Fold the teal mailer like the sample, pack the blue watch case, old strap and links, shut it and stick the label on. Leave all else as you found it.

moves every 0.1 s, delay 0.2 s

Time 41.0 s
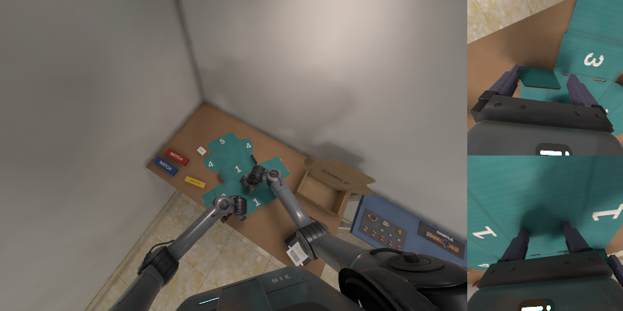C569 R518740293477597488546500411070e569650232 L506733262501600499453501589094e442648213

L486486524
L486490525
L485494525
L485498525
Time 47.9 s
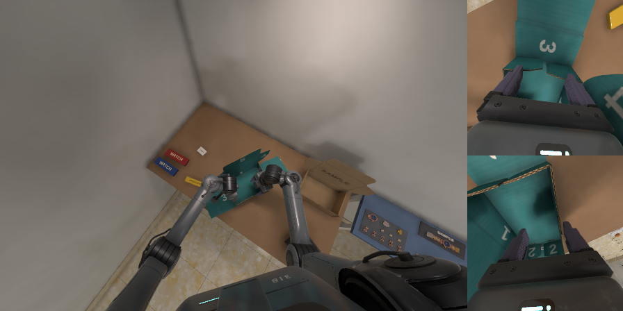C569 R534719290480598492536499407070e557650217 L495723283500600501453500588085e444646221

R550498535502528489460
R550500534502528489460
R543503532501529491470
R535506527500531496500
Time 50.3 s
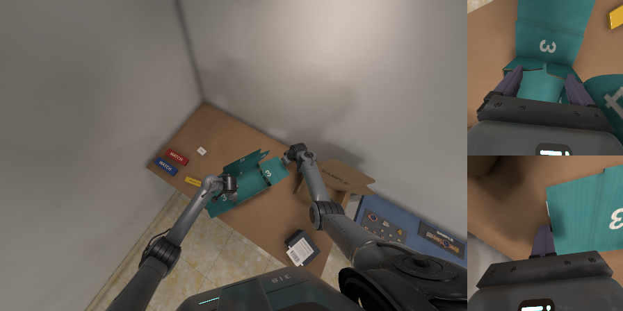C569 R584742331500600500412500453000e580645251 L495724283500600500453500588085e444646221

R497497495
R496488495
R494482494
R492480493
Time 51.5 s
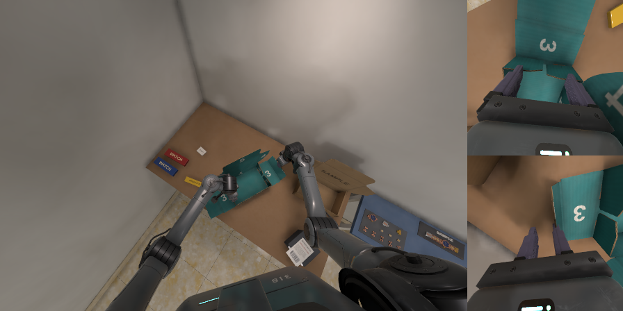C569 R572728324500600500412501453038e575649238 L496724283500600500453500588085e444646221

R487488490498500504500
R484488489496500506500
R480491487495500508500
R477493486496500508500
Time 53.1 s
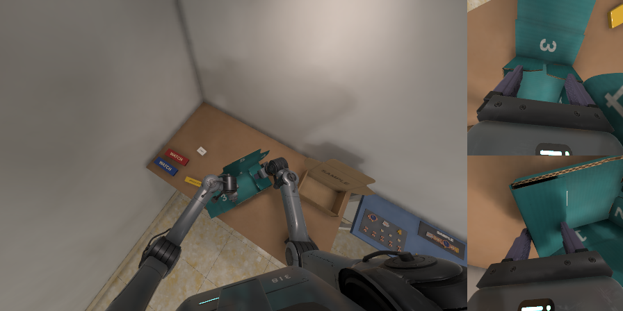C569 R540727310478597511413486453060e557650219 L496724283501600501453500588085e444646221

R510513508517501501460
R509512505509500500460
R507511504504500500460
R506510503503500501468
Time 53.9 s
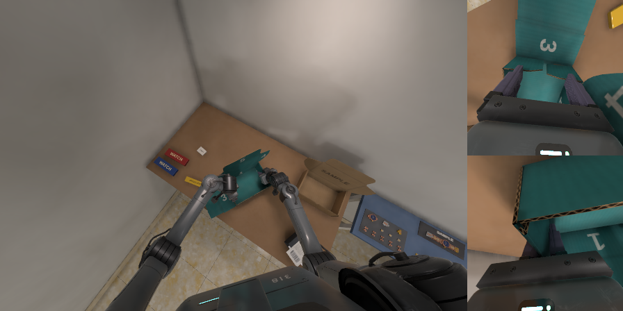C569 R543736314477588542412500453016e570650211 L496724283501600500452500588085e444646221

hold
R501502499500500500497
hold
hold
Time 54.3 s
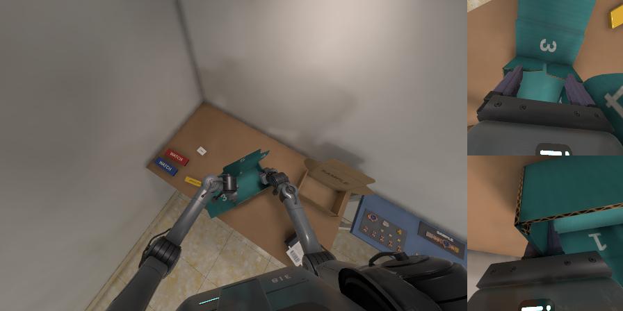C569 R543736315478588542412500453014e570650211 L496724283501600500452500588085e444646221

R501505499
R501510499
R501514499
R501516498
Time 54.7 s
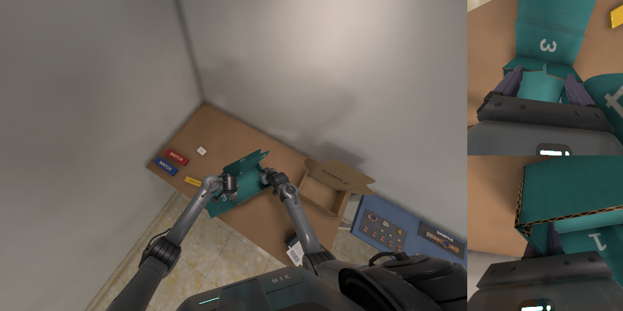C569 R543737315477588542412500453015e570650211 L496724283501600500452500588085e444646221

R501517498
R500518497500499500506
R500516497
hold
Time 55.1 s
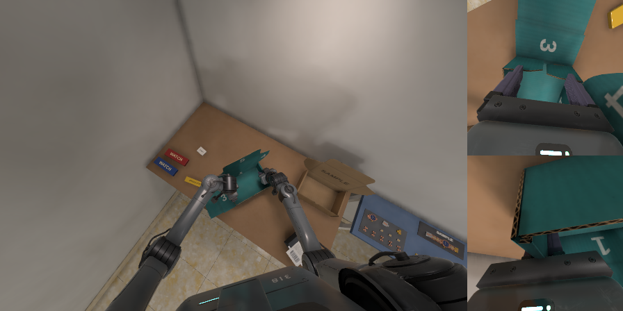C569 R543739315479589541412501453014e570650212 L496724283501600500452500588085e444646221

hold
hold
R499516498
R499517498
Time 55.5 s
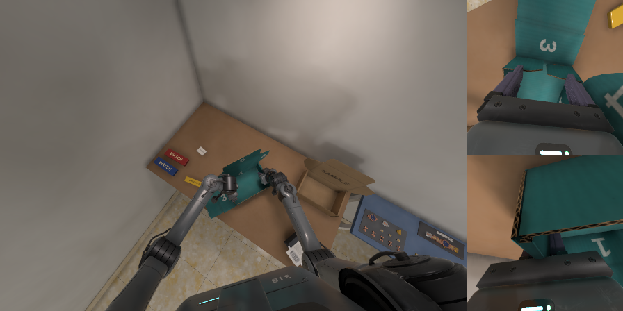C569 R544739315480589540412501453020e570650212 L496724283501600500452500588085e444646221

hold
R499517499
hold
hold
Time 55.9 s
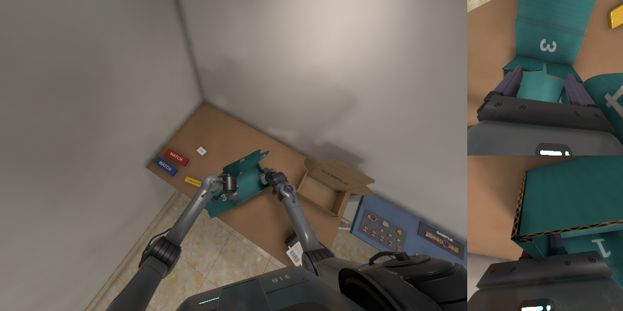C569 R544739315480590540412501453020e570650213 L496724283500600500452500588085e444646221

R499511499503500503492 L494497490499494500500
R499507499 L487486486499486500500
R498507498 L478484485500477501500
L471490485501470501460
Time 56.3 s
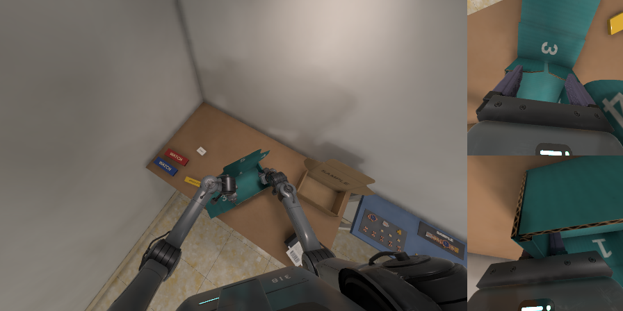C569 R544739315480590540411501454020e570650213 L494722281501600499447501585086e444646219

R499508498 L468496482500467500460
L467499482500466500460
R500508498 L470503484500465500500
L472507486500466501460
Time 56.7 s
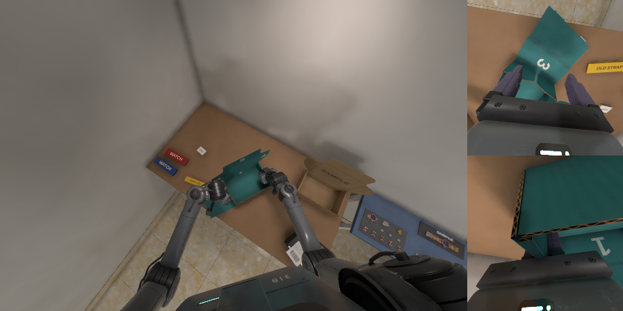C569 R544739315479589541411501454014e570650213 L480718274501600500412500547077e444651199

L473510487500466501460
L474510487500466500460
L474511487500467500460
L475515487500468500471
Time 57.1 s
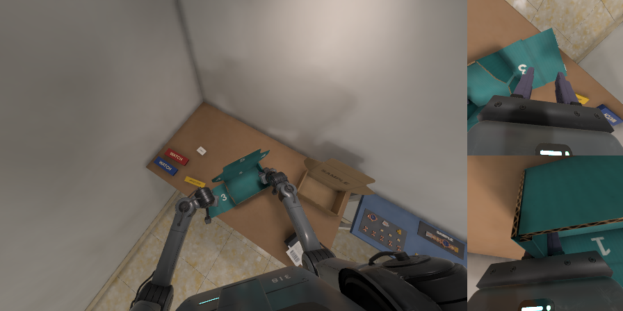C569 R544739315479589541411500453014e570650213 L469721269500600500400500503037e441650190

L476527488500472500500e483497490
L478537488500479500500
L485526493500488500500
L495509497
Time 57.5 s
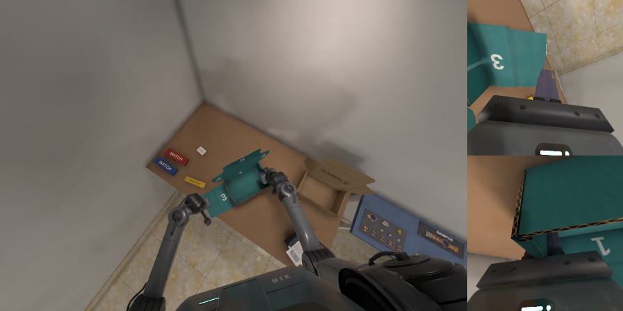C569 R544739315479589541412500453014e570650213 L459730263500600500409500459000e436649183

hold
hold
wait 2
L501501498
hold
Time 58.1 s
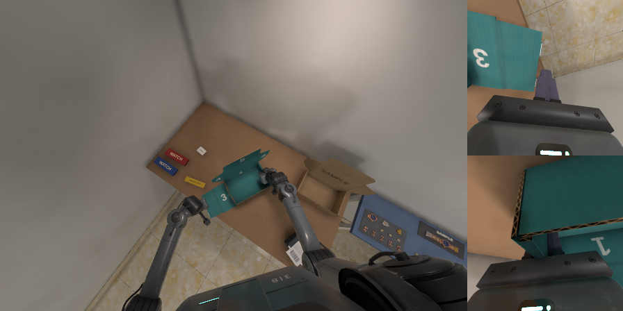C569 R544739315479589541412500453014e570650213 L456734262500600500412500453000e433649183

hold
hold
L501510500
L503519501
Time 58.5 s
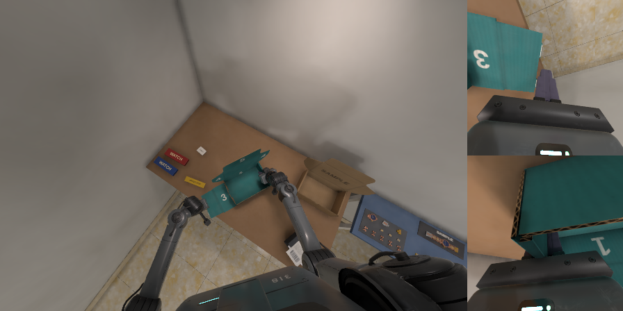C569 R544739315479589541412500453014e570650213 L457734262500600500412500453000e433649182

L503519501
L503513500
L505507501
L507502502
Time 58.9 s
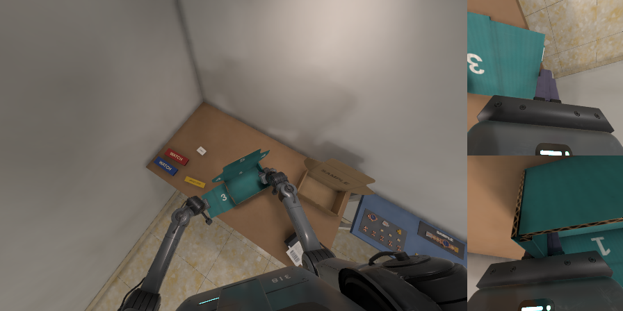C569 R544739315479589541412500453014e570650213 L458741263500600500412500453000e432649186

L507502503
L507501503
L506493502
L507484503
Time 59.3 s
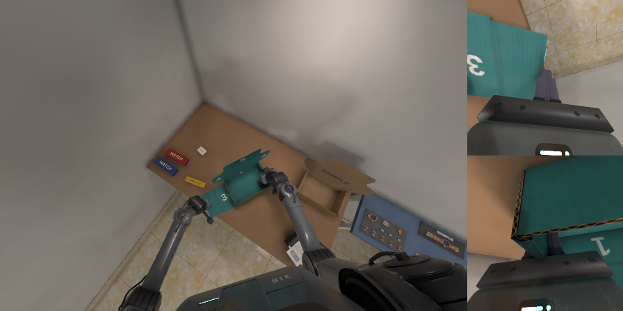C569 R544739315479589541411501453014e570650213 L459742263499600499412499453000e432649187

L509478504501500499500
R499508497501499501500 L511478505
L514479506
L517482508501500499540
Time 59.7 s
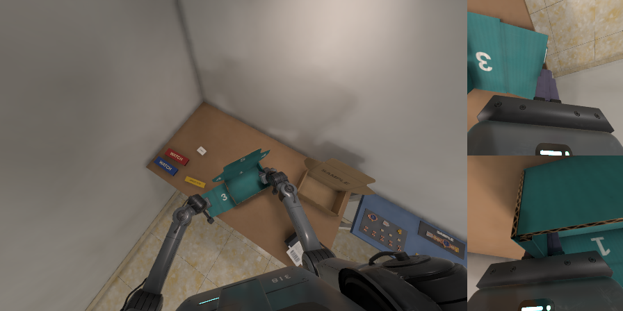C569 R544739315479589541412501453014e571650213 L460734264499600499412499453000e435649185

L521488510501500499540
L524494512501500498540
L526499513501500498540
L525502512501500498540
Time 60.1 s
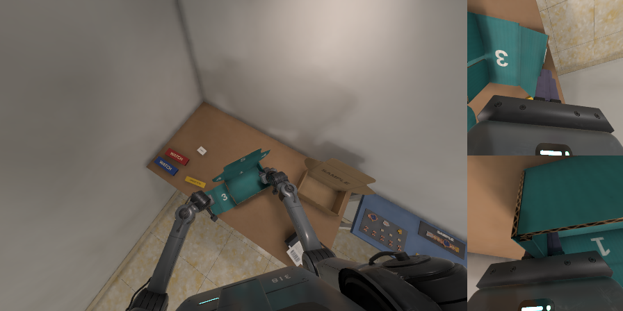C569 R544739315479589541412501453014e571650213 L465728267498600499412498452000e438650186

L514494506502500498540
L511487505502500497500
L514486507503500495500
L518488509504500493500
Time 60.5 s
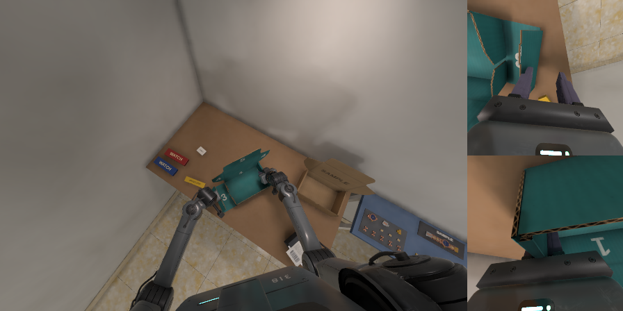C569 R544739315479589541412501453014e570650213 L473726271501600501412501453056e441650190

L521491511504500492500
L524494512504500492500
L525498513504500492500e508500507
L525502513504500493500
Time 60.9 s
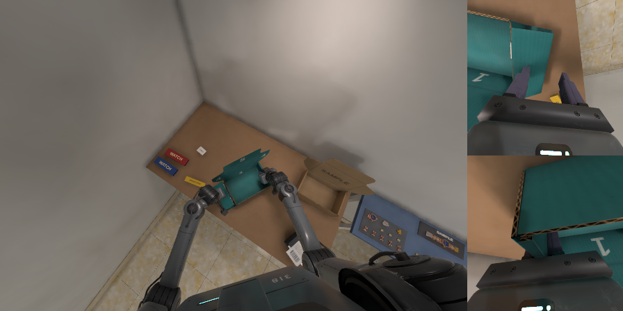C569 R544739315479589541412501453014e570650213 L482721275511599506413513453059e446651189

L525505513503500495500
L525506513503500497500
L522506512503499500500
L518506510504499503500
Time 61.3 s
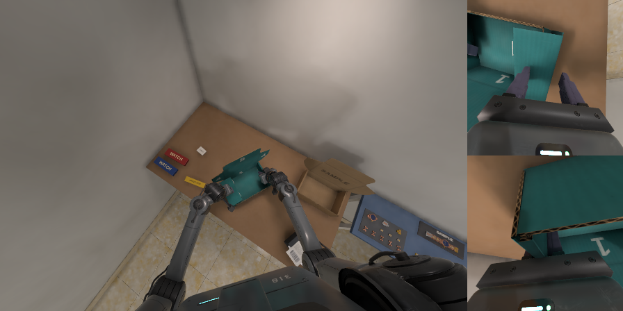C569 R544739315479589541412501453014e570650213 L493722282520597511414523454060e449651194

L513508509506499506500
L508510508507498510500
L502512507509497516500
L496514506511497521500
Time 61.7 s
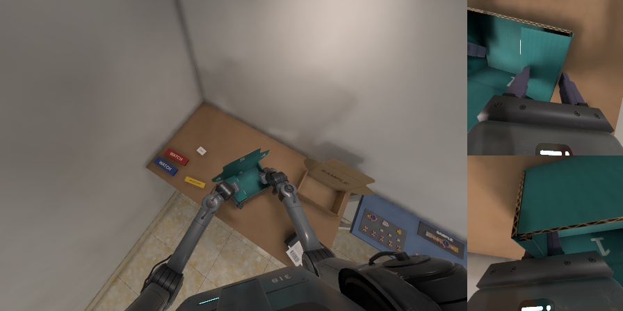C569 R544739315479589541412501453014e570650213 L501725287514597519414521454060e447650201

L490516503513498520500
L485516499512499517460
L485514496508499511460
L490511497504500505460
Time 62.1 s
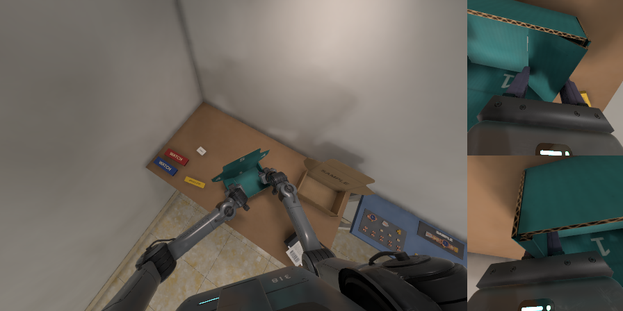C569 R544739315479589541412501453014e570650213 L498731289485593535412504453060e440647216

L492511496502500502500
L494510497502500501460
L495507497501500501466
hold
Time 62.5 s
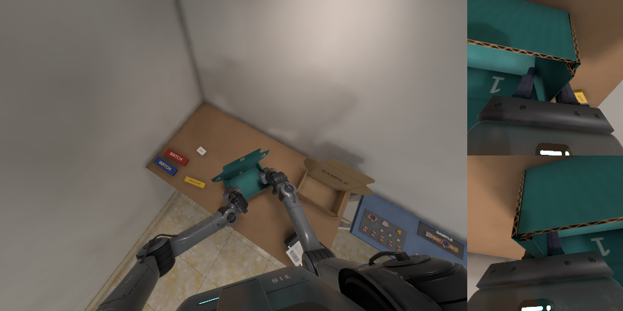C569 R544739315479589541412501453014e570650213 L495735288479588542412501453035e439646221

hold
hold
hold
L499501499499500500497
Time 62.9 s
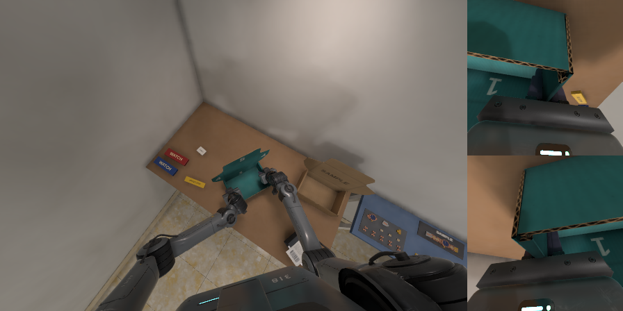C569 R544739315479589541412501453014e570650213 L494736288478588542412501453015e439646221

hold
hold
L499506499
L499511499
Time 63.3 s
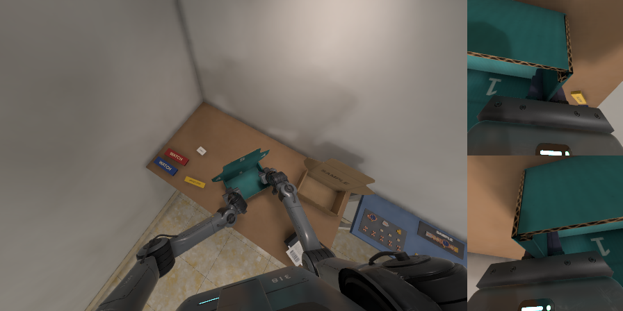C569 R544739315479589541412501453014e570650213 L494736287478588542412501453015e439646221

L499514499
L500515499
L499516499
L499516499502501501510
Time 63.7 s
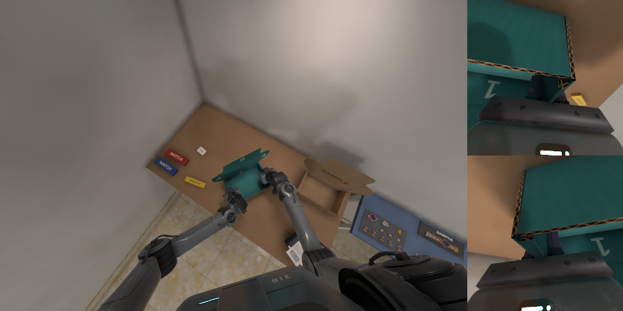C569 R544739315479589541412501453014e570650213 L494738287478589540412500452016e441646220

L499516500502501501503
hold
L498516500503500502500
L497516500
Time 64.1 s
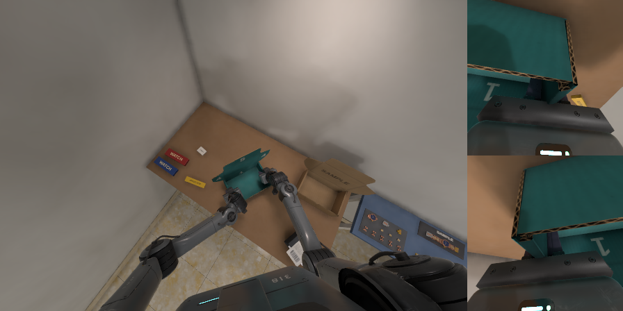C569 R544739315479589541412501453014e571650213 L494739287480590539412501453026e442646220

R499508497
hold
hold
hold
hold
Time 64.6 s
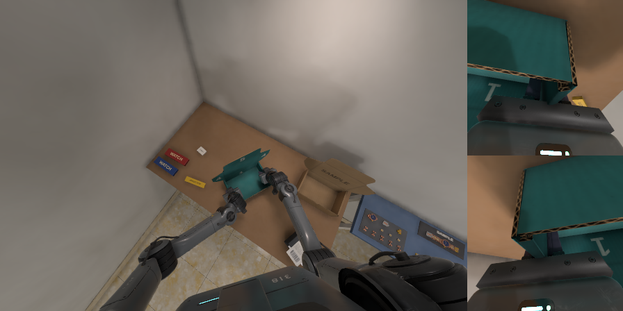C569 R544739315479589541412501453014e571650213 L495739287482590539412502453020e441646219

L496509500
L496503500
L497497500
L497493500503500503488
L498494500502500502500e496497507
L499498499
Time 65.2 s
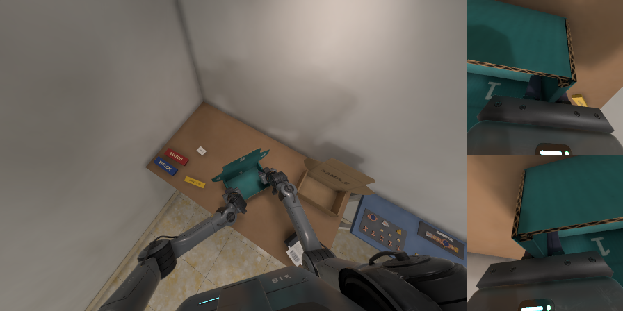C569 R544738315479589541412501453014e570650213 L494738287480589540412501453020e440646220

hold
hold
hold
L501500499500500500504
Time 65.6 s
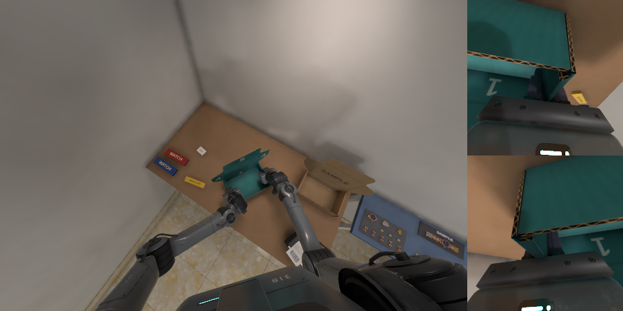C569 R544738315479589541412501453014e570650213 L493736288478588541412500453014e439645221

hold
hold
hold
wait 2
L499501498500500500494
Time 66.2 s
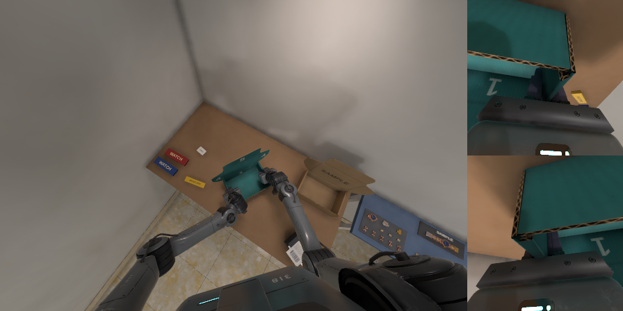C569 R544739315479589541412501453014e570650213 L494736288478588542412500453018e439645221

hold
hold
hold
L500502499
L500506499
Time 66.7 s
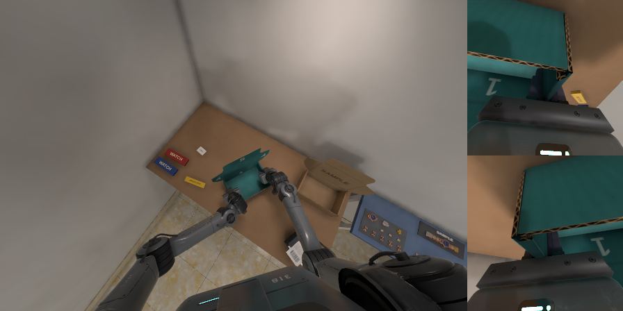C569 R544739315479589541412501453014e570650213 L493736287478588542412500453014e439645221

L500511499
L500514499
L500515499
L500515499
L500516500502500501510
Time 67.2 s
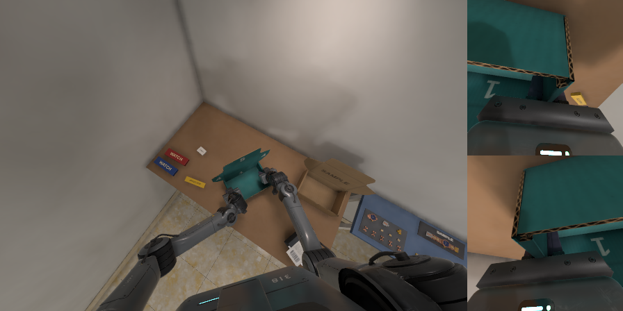C569 R544739315479589541412501453014e571650213 L494738287478589541412500453015e441646221

L499515500502500501505
hold
hold
L498514500503500503500
